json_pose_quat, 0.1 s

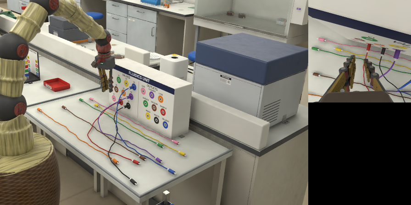R 622 167 150, 14 4 -99, 30 -96 0, 24. Base. Camera -499 -1369 889, 63 67 -39, 74 -67 4
{"arm": {"position": [0.622, 0.167, 0.150], "rotation": [0.009, -0.986, -0.150, -0.072], "gripper": 0.024}, "base": [0.000, 0.000, 0.000]}

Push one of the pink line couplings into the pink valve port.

{"arm": {"position": [0.618, 0.210, 0.147], "rotation": [0.017, -0.955, -0.290, -0.065]}}
